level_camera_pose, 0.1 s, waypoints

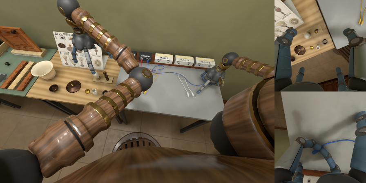R 590 794 516, 2 100 3, -71 0 71, 1, tips 0 -10 163, 138 0 164, 0 10 163, -128 0 172. L -279 512 516, 0 100 0, 98 0 18, 195, tips 0 110 179, 110 0 179, 0 -110 179, -110 0 179. Base. Camera 799, 0 88 48, 100 0 0
R647699379502600503429500571001t500500500i500500500m500500500r500500500 L430628379500600500598500518195t500500500i500500500m500500500r500500500 B500500500

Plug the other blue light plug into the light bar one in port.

R648690379503600503429500571000t500506496i487500509m500491494r499500499 B500499500
